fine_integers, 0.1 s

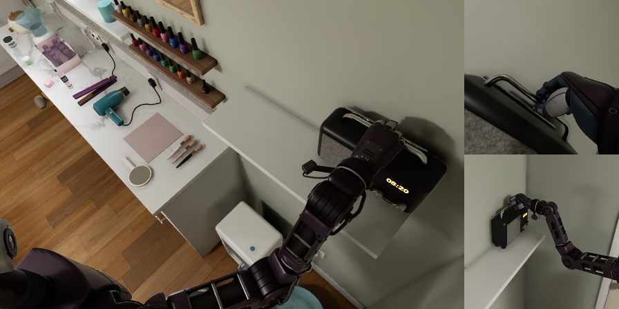R 628 -459 185, 80 -23 -55, 53 -16 84, 0, tips 13 31 104, 20 43 103, 5 41 104, -8 33 51, -18 33 46. Camera 193 -436 711, 42 37 -83, 48 -86 -14
62796,-45906,18537,18006,13449,7305,0,1302,3093,10412,2044,4278,10326,534,4148,10377,-835,3341,5143,-1761,3319,4640

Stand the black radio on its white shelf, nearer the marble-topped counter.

62253,-41955,20595,17931,13406,7339,0,1675,6086,8842,1701,3374,9882,403,3154,9740,-840,3346,5005,-1779,3317,4476
